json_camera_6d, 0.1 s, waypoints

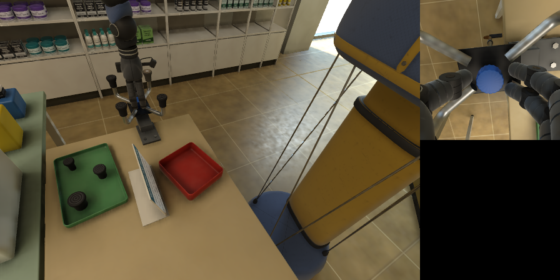R -281 -159 824, -8 69 72, 30 70 -64, 46, tips 0 -36 176, 15 34 178, -15 32 178. Base. Camera 1457, 8 -69 -72
{"arm": {"position": [-0.281, -0.159, 0.824], "rotation": [0.950, -0.166, 0.263, 0.302, 0.705, -0.642], "gripper": 0.046, "thumb": [0.000, -0.036, 0.176], "index": [0.015, 0.034, 0.178], "middle": [-0.015, 0.032, 0.178]}, "base": [0.000, 0.000, 0.000]}

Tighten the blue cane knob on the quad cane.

{"arm": {"position": [-0.281, -0.159, 0.823], "rotation": [0.595, -0.547, 0.590, 0.800, 0.475, -0.366], "gripper": 0.047, "thumb": [0.000, -0.035, 0.177], "index": [0.015, 0.034, 0.178], "middle": [-0.015, 0.034, 0.178]}, "base": [0.000, 0.000, 0.000]}
